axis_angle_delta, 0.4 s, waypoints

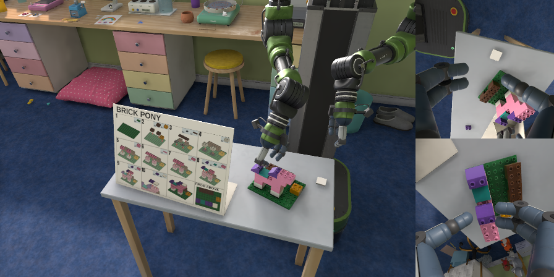R 514 -153 135, 0 1 -100, -88 48 0, 29, tips 0 -25 130, 12 22 130, -12 21 131. L 387 38 160, 2 0 -100, 99 12 2, 43, tips 0 31 130, 12 -29 131, -12 -29 131. Base. Camera 1244 -96 848, -72 -26 -65, -30 95 -5

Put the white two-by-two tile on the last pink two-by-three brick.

right position: -6.5 -15.0 -1.5; rotation: -0.01 0.00 -1.00 29.3; gripper: 4.3; thumb: 0.0 -0.6 -0.1; index: 0.0 0.8 0.0; middle: 0.0 0.9 0.0
left position: 4.4 -1.4 -10.4; rotation: 0.02 -0.06 1.00 28.7; gripper: 4.3; thumb: 0.0 0.0 0.0; index: 0.0 0.0 0.0; middle: 0.0 0.0 0.0
base: 0.0 0.0 0.0
